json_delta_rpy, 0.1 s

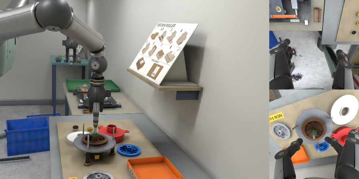R 494 -236 179, 0 0 -100, 11 99 0, 64, tips 0 -43 145, 23 97 134, 0 39 147, -23 100 131. L 398 392 323, 0 0 -100, 0 -100 0, 126, tips 0 76 145, 23 -74 147, 0 -74 147, -23 -74 147. Base. Camera 372 -1280 572, 25 94 -23, 97 -24 8

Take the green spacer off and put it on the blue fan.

{"right": {"position": {"x": -0.2, "y": 0.4, "z": -11.2}, "grip": 0.37, "thumb": {"thumb_x": 0.0, "thumb_y": 3.0, "thumb_z": 0.0}, "middle": {"middle_x": 0.0, "middle_y": -2.8, "middle_z": 0.0}}, "left": {"position": {"x": -0.3, "y": 0.0, "z": 0.1}}}
